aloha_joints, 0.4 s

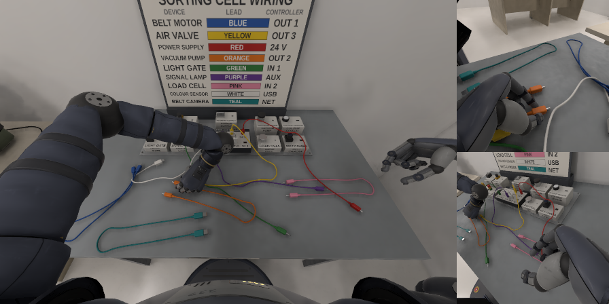R joints 36 109 -50 101 154 -70 -20, 340 -411 996, -41 64 -65, 91 35 -22, 16, tips 15 25 124, 15 68 125, 6 44 74, -10 40 66, -21 39 60. L joints 91 11 -123 89 109 -106 -108, 411 175 814, 17 60 -78, 96 -28 0, 1, tips 16 -34 124, 16 -57 126, 7 -43 70, -10 -40 62, -21 -40 56. Torso joints 629. Base. Head 0 50. Camera 127 0 1336, 64 0 -77, 0 -100 0
[1.585, 0.185, -2.143, 1.546, 1.908, -1.849, -1.889, 0.01, 0.016, -0.034, 0.124, 0.016, -0.057, 0.126, 0.007, -0.043, 0.070, -0.010, -0.040, 0.062, -0.021, -0.040, 0.056, 0.634, 1.895, -0.879, 1.757, 2.690, -1.230, -0.342, 0.17, 0.015, 0.025, 0.124, 0.015, 0.068, 0.125, 0.006, 0.044, 0.074, -0.010, 0.040, 0.066, -0.021, 0.039, 0.060, 0.629, 0.000, 0.000, 0.000, 0.000, 0.881]

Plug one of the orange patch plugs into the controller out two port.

[1.601, 0.191, -2.132, 1.558, 1.919, -1.863, -1.887, 0.00, 0.016, -0.043, 0.122, 0.018, -0.047, 0.123, 0.007, -0.043, 0.066, -0.010, -0.041, 0.057, -0.021, -0.040, 0.053, 0.635, 1.896, -0.881, 1.757, 2.691, -1.230, -0.343, 0.16, 0.015, 0.025, 0.125, 0.015, 0.068, 0.125, 0.006, 0.044, 0.074, -0.010, 0.040, 0.066, -0.021, 0.039, 0.060, 0.629, 0.000, 0.000, 0.000, 0.000, 0.881]
